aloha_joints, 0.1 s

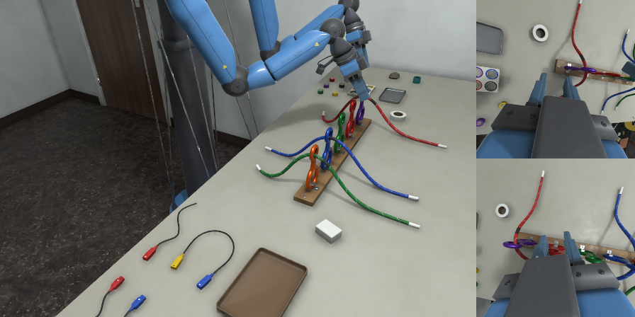R joints -39 19 101 -11 -91 16, 535 99 941, 49 15 -86, 33 -94 3, 33. L joints 29 2 125 26 -109 -13, 461 324 947, 43 -23 -87, 0 -97 26, 35. Torso joints 675. Base. Camera 811 -990 1442, -48 67 -56, 83 55 -6
[0.509, 0.042, 2.182, 0.446, -1.900, -0.230, 0.37, -0.685, 0.329, 1.761, -0.197, -1.589, 0.284, 0.36, 0.675, 0.000, 0.000, 0.000]

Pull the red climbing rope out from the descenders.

[0.508, 0.042, 2.183, 0.445, -1.900, -0.230, 0.37, -0.790, 0.333, 1.764, -0.190, -1.632, 0.311, 0.39, 0.675, 0.000, 0.000, 0.000]
